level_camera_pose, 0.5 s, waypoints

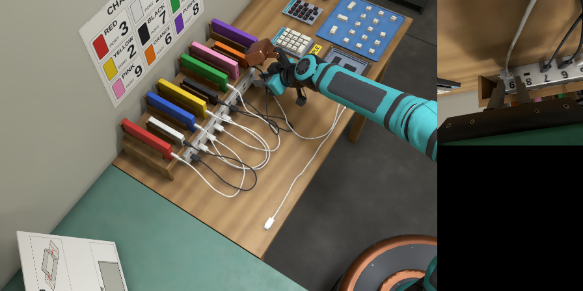R 54 1150 868, -62 66 43, -57 1 -82, 23. Camera 1199, -6 87 49, 100 6 0
R513787467438566543443501418023

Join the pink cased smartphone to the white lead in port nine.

R541763455457541580411497454018
